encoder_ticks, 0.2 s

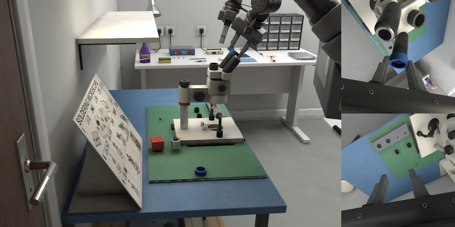R joints 138 50 -116 117 -72 24 -28, 491 -311 1103, 24 18 -95, -12 98 15, 42. L joints 134 -6 -96 114 -61 2 109, 414 -118 1102, 44 -31 -84, 83 -23 51, 34. Torso joints 679. Camera 304 1162 1360, 25 -89 -37, -96 -27 -1
3619,2622,731,3375,1232,2317,1727,42,3573,1975,960,3349,1356,2073,3290,34,679

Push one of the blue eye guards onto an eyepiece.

3620,2621,731,3375,1232,2319,1727,42,3584,1973,961,3349,1359,2086,3295,24,678
